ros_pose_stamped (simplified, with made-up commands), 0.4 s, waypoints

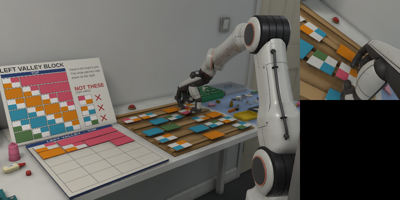R 661 -282 24, -2 0 -100, 100 -5 -2, 26, tips 24 32 156, 24 97 157, 9 62 96, -14 58 85, -30 58 77. Base. Camera -243 666 479, 75 -60 -30, -62 -78 2
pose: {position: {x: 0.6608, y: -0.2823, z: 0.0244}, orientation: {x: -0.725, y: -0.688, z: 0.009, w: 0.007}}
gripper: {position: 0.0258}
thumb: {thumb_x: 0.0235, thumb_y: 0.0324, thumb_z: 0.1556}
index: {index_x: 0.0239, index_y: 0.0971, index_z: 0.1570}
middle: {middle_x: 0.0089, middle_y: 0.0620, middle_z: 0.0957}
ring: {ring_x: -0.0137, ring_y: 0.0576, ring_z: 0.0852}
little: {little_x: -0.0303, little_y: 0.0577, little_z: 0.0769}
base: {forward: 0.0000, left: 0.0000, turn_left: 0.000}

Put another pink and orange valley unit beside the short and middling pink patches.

pose: {position: {x: 0.6647, y: -0.2394, z: 0.0446}, orientation: {x: -0.810, y: -0.586, z: 0.010, w: 0.007}}
gripper: {position: 0.0113}
thumb: {thumb_x: 0.0242, thumb_y: 0.0378, thumb_z: 0.1540}
index: {index_x: 0.0247, index_y: 0.0918, index_z: 0.1555}
middle: {middle_x: 0.0089, middle_y: 0.0625, middle_z: 0.0926}
ring: {ring_x: -0.0148, ring_y: 0.0595, ring_z: 0.0812}
little: {little_x: -0.0302, little_y: 0.0586, little_z: 0.0749}
base: {forward: 0.0000, left: 0.0001, turn_left: 0.000}
